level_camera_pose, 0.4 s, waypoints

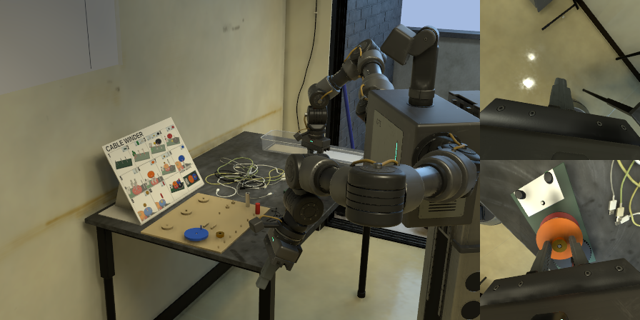R 296 829 2212, 0 100 0, -65 0 76, 35. L 52 722 1178, -42 91 -5, -12 0 99, 0. Base. Camera 925, 0 34 94, 100 0 0
R574707803500600500435500576035 L513681544458591495488500599000 B500500500

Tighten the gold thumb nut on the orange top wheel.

R574707803500600500425500566000
